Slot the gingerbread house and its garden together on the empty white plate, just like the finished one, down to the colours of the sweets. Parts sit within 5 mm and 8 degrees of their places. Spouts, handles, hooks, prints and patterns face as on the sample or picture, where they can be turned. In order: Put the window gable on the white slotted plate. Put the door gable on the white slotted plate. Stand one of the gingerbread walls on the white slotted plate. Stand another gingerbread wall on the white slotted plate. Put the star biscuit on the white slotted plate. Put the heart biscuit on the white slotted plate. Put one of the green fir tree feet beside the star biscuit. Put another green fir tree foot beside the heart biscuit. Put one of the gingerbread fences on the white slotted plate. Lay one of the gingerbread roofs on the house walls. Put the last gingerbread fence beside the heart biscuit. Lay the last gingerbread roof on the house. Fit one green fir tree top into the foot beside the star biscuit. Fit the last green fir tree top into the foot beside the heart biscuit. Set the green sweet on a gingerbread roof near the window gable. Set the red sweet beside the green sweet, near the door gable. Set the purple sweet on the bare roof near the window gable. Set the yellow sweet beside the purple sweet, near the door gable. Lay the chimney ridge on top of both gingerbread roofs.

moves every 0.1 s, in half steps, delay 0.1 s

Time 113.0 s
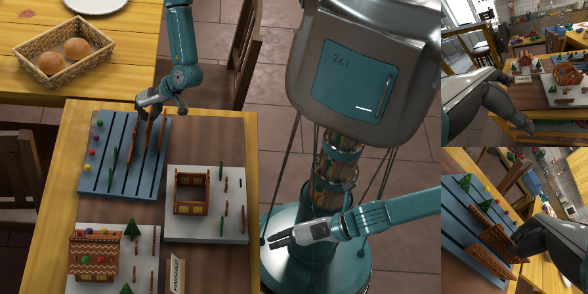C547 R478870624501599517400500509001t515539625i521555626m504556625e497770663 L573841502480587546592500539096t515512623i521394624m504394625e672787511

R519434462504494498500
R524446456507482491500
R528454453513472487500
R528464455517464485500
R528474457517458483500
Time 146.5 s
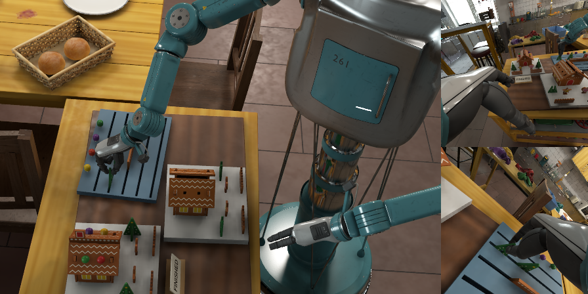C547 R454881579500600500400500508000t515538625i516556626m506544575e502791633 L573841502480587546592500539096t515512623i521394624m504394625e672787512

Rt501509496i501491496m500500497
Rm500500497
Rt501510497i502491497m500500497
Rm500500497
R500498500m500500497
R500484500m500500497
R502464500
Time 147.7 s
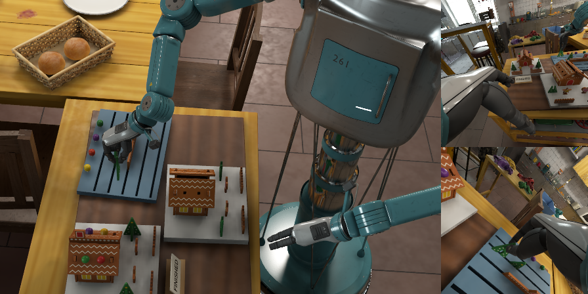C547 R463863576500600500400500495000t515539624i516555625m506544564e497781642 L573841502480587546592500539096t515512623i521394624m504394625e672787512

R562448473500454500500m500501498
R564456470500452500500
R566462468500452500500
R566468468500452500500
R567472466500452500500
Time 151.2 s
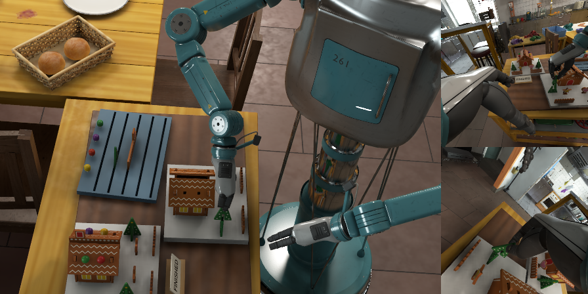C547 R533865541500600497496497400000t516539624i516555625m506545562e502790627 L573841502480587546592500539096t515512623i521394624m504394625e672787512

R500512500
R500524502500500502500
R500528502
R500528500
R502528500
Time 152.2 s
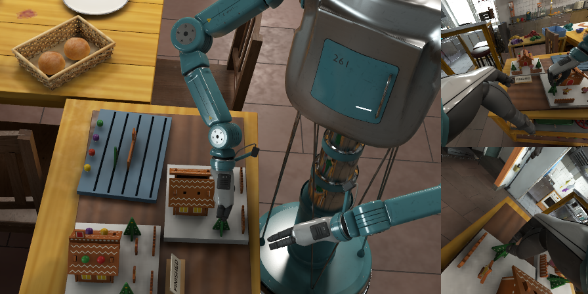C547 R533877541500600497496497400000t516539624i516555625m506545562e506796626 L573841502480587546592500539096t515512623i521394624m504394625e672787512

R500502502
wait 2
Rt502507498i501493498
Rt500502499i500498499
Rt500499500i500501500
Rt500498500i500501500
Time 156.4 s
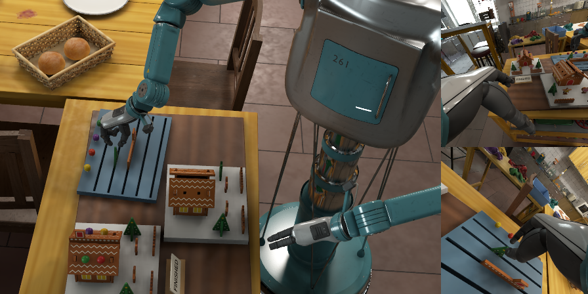C547 R455874599501600499400501509004t515533624i516562625m507543574e498782653 L573841502480587546592500539096t515512623i521394624m504394625e672787511

R500500500
hold
hold
R500514500502498502500
R500526500e503512486
R502530500e505514484
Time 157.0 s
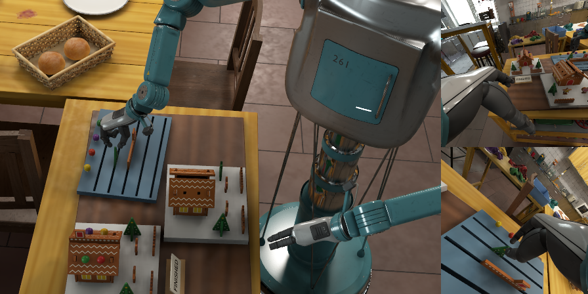C547 R455877599500600500400500508004t515533624i516562625m507543574e499783652 L573841502480587546592500539096t515512623i521394624m504394625e672787511

R500526500e505514488
hold
R500506500
hold
R500500500
Rt500502500i500498500
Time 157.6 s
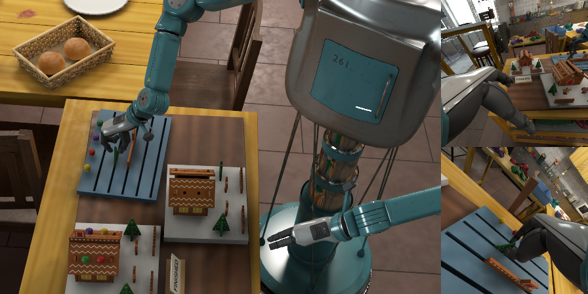C547 R455881599500600500400500508004t515533624i516562625m507543574e500786650 L573841502480587546592500539096t515512623i521394624m504394625e672787511

Rt500504500i500496500
hold
Rt500504500i500496500
Rt500503500i500496500
Rt500503500i501496500
Rt500500499i500499500
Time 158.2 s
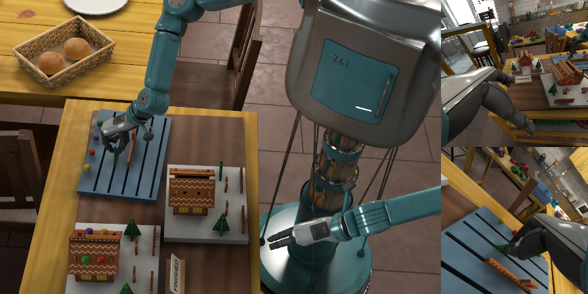C547 R455881599500600500400500508000t515538624i516557626m507543574e500786650 L573841502480587546592500539096t515512623i521394624m504394625e672787511

Rt501504498i501496498m500500499
Rt501508497i501492497m500500497
Rt501510497i502491496
Ri501492497m500500497
Rm500500497
R500496500m500500497
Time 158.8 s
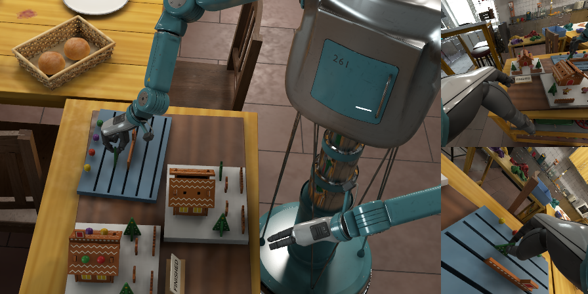C547 R455881599500600500400500508000t516539623i516555625m507543571e500786650 L573841502480587546592500539096t515512623i521394624m504394625e672787511

R500482500m500500497
R502464500500498500500
R512448499500496500500m500500497
R528440498500492500500
R548442496500478500500m500500497
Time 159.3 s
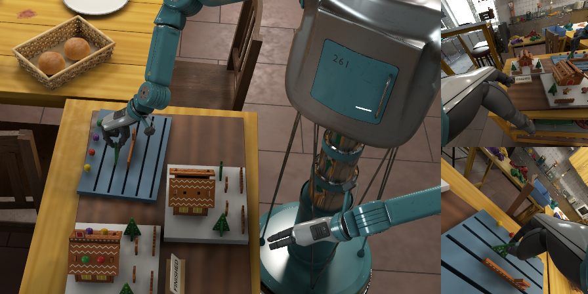C547 R456874599499600500400499507000t515539623i516555625m507544567e498782653 L573841502480587546592500539096t515512623i521394624m504394625e672787511

R562450495500464500500
R568462496500454500500
R568474496500450500500m500501498
R568482494500450500500
R568488494500448500500
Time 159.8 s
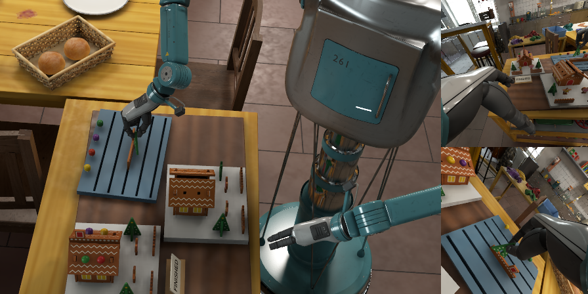C547 R472862598498600500404498474000t515539623i516555625m507544564e497770663 L573841502480587546592500539096t515512623i521394624m504394625e672787511

R568490492498448500500
R570492494500448498500
R570494492500448498500
R570496492500448500500
R570498492500450500500
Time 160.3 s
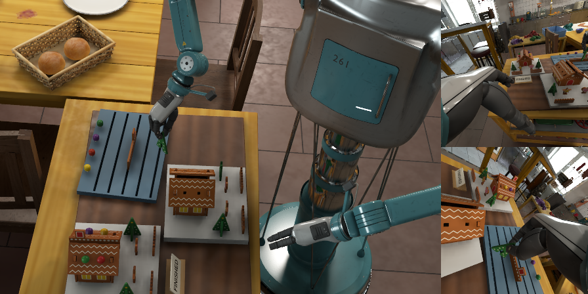C547 R491859596499600499427498432000t515539623i516555625m507545563e498764668 L573841502480587546592500539096t515512623i521394624m504394625e672787511

R570500492500450500500
R570500492500448500500
R570500492500448500500
R571500490498448500500
R573502490498450498500
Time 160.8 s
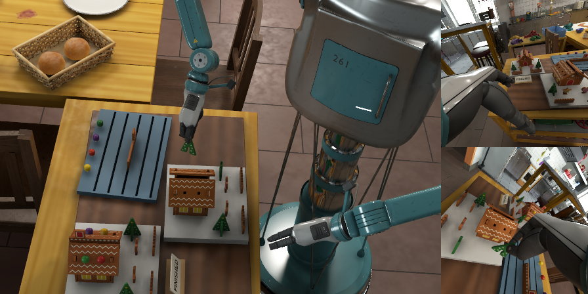C547 R510859594498600499467498405000t515539623i516555625m507545563e499764669 L573841502480587546592500539096t515512623i521394624m504394625e672787511

R577502489500458498500
R579504489500470500500
R563508491500482500500
R542512492
R522510496
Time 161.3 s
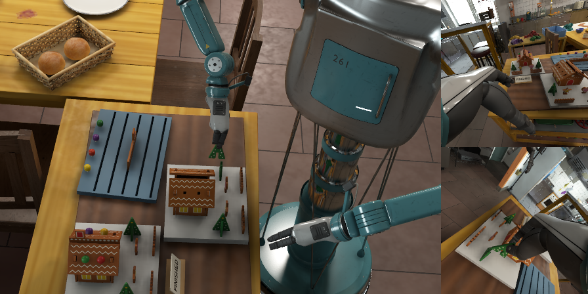C547 R529860591499600497501497400000t515539623i516555625m507545563e499770667 L573841502480587546592500539096t515512623i521394624m504394625e672787511

hold
hold
hold
hold
R500508500500502500500
R500516502500504498500e499506492
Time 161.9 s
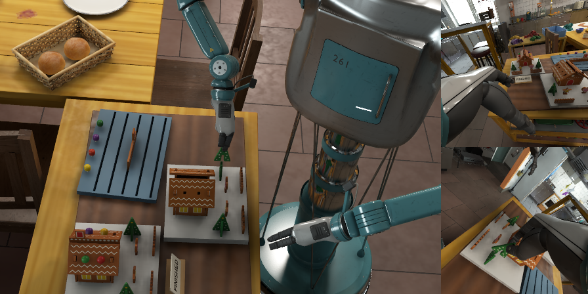C547 R532862590499600497501497400000t515539623i516555625m507545563e499773666 L573841502480587546592500539096t515512623i521394624m504394625e672787511

R500516502
R500510500
R500512500
R500510500
R500506500
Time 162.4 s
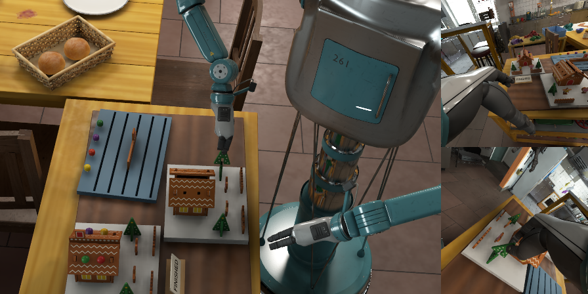C547 R532865591500600497499497400000t515539623i516555625m507545563e499774665 L573841502480587546592500539096t515512623i521394624m504394625e672787512

hold
hold
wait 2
R500512500
R498524500
R498528500
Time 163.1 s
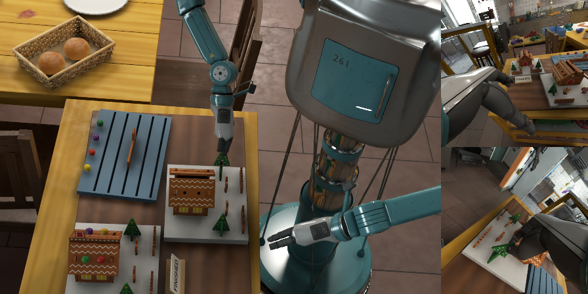C547 R532867591500600497499497400000t515539623i516555625m507545563e499775664 L573841502480587546592500539096t515512623i521394624m504394625e672787512

R500528500
R502528500
R500526500
R500526500
R498526500
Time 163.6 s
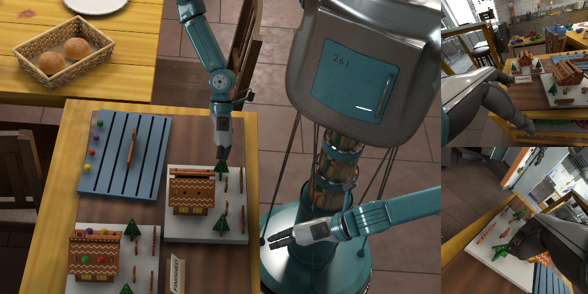C547 R532875591500600497499497400000t515539623i516555625m507545563e501780663 L573841502480587546592500539096t515512623i521394624m504394625e672787512

R500516500
hold
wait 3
Rt501504499i501496499
Rt500499500i500499500
Ri500501500
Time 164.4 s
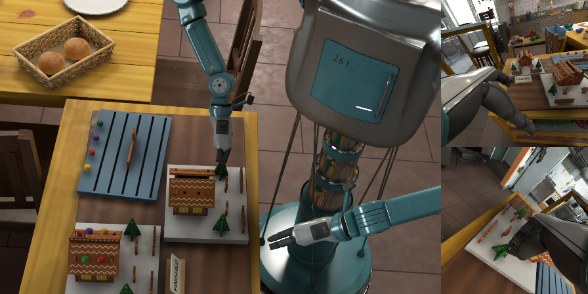C547 R532877590500600497499497400000t515539624i516556625m507545563e501782662 L573841502480587546592500539096t515512623i521394624m504394625e672787512

Rt500498500i500502500
Rt500499500i499503500
Rt500498500i499504500
Rt500490500i499511500m500499504
R500502500t500487500i499515500
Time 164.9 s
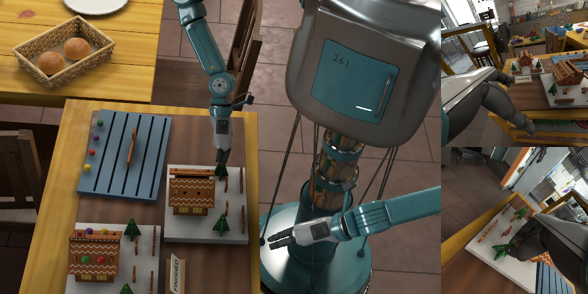C547 R532877591500600497499497400001t515535624i516558624m507545563e501782662 L573841502480587546592500539096t515512623i521394624m504394625e672787512

Rt500491500m499499508
Ri500503501
R500490500t500500501m500500506
R500474500m500500502
R492462503i500498500m500500502
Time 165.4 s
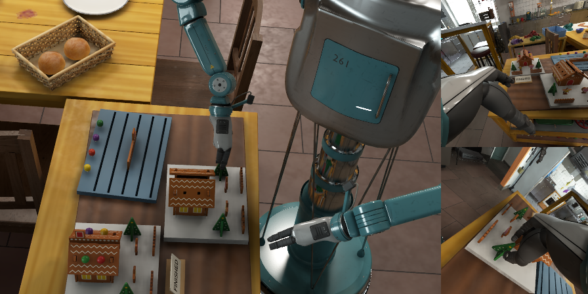C547 R532876591500600497499497400017t515525624i515570626m506543572e501782662 L573841502480587546592500539096t515512623i521394624m504394625e672787512

R479456508m500500502
R456460520500506502500
R432472532502512504500
R417486541504522504500
R409496544504532506500
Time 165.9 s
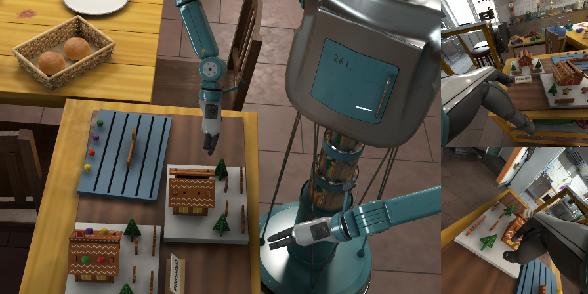C547 R521867596498600498493498400015t515525625i515569626m506543574e499770667 L573841502480587546592500539096t515512623i521394624m504394625e672787512

R412502546507538507500
R411506544507542509500
R413510544509542509500
R413510544509542509500
R411512544507542509500
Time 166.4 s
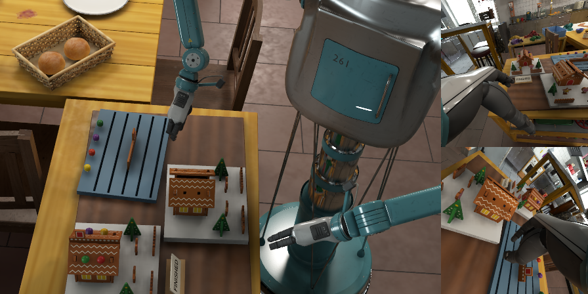C547 R497868608492599507458503409015t515525625i515569626m506543574e499763671 L573841502480587546592500539096t515512623i521394624m504394625e672787512

R411512544507542509500
R413514542509542509500
R413514540509542509500
R411516538509542509500
R411516538509542509500
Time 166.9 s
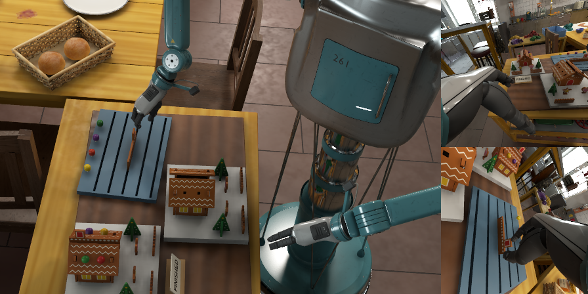C547 R472871620489598518426504433015t515525625i515569626m506543574e499763671 L573841502480587546592500539096t515512623i521394624m504394625e672787512

R411518536507540509500
R409522534507538509500e496534474
R409526534507532509500
R414528529504522506500
R434532524502512504500
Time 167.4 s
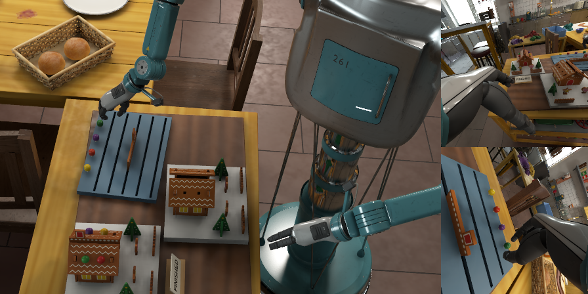C547 R448877630490596528407501462015t515525625i515569626m506543574e499772665 L573841502480587546592500539096t515512623i521394624m504394625e672787511

R459534514
R482526506500502502500
R494512503
hold
hold
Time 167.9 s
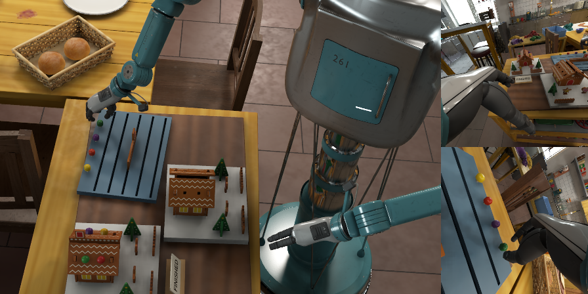C547 R440883633490595529406500466015t515525625i515569626m506543574e499780660 L573841502480587546592500539096t515512623i521394624m504394625e672787511

hold
hold
R500512500502498498500
R498522500
R498524500500500498500
R500520500
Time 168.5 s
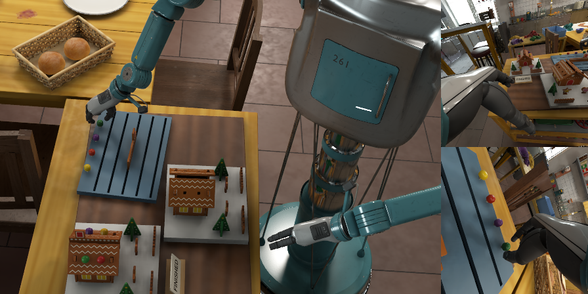C547 R440886633490595529406501465015t515525625i515569626m506543574e500782659 L573841502480587546592500539096t515512623i521394624m504394625e672787511

R500512500
hold
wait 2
Rt500506500i500495500
hold
Rt500506500i500494500
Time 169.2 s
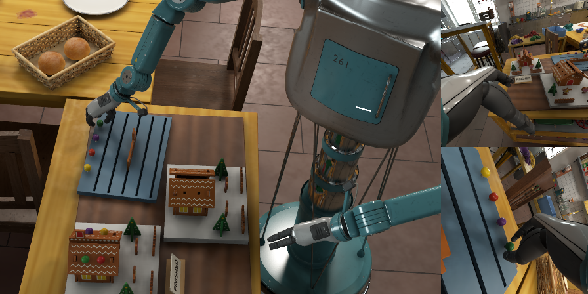C547 R440888633491595529406501466014t515527625i515567626m506543574e501785657 L573841502480587546592500539096t515512623i521394624m504394625e672787511

Rt500506500i500494500
Rt500506500i500494500
Rt500503499i500496499
Rt501507497i501493497m500500498
Rt501510496i502490496m500500497
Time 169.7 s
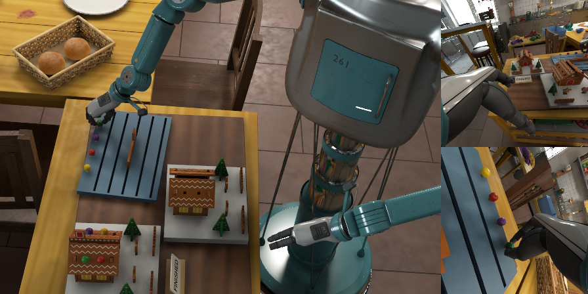C547 R440888633491595529406501466005t515532625i515562626m506543574e500784657 L573841502480587546592500539096t515512623i521394624m504394625e672787511

Rm500500497
Rt501511497m500500497
R500492500t501510497m500500497
R500476500m500500497
R505458494
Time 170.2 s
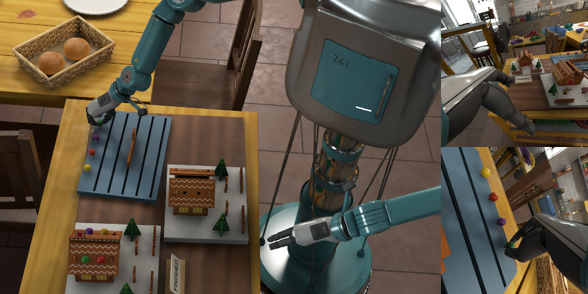C547 R440888633491595529406501466005t515533624i516561625m507543570e500784657 L573841502480587546592500539096t515512623i521394624m504394625e672787511

R517444483m500500497
R531442463502498500500
R543444442504496498500i501490497m500500497
R552452427508494497500
R555458421512488495500m500501497
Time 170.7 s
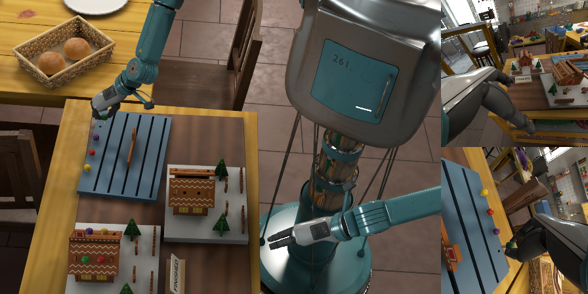C547 R446874625490595530407502464004t515533624i516561625m507544566e498774662 L573841502480587546592500539096t515512623i521394624m504394625e672787511

R557466417515484493500
R555470415519480492500
R553472413523478492500e492516449
R553474411523476492500e493520438
R555476411523476492500
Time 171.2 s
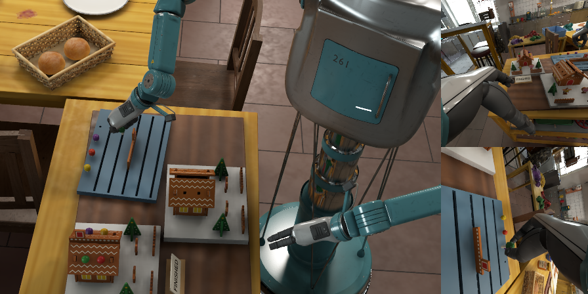C547 R461864603490590543414514451005t515533624i515561625m507544563e496776655 L573841502480587546592500539096t515512623i521394624m504394625e672787511

R555480413523478492500
R555482411521478492500
R557484411521476492500
R559486413523476492500
R559488413524478494500
